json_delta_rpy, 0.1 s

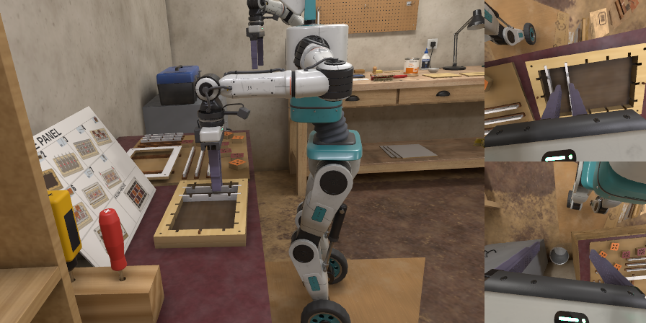R 310 -208 281, 0 0 -100, 0 100 0, 128. L 273 598 55, 0 0 -100, -20 98 0, 20. Base. Camera -19 1447 450, 23 -91 -35, -97 -23 -5

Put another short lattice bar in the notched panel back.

{"left": {"position": {"x": 13.0, "y": -16.5, "z": 8.6}, "rotation": {"roll": 0.0, "pitch": -0.3, "yaw": 0.3}}}
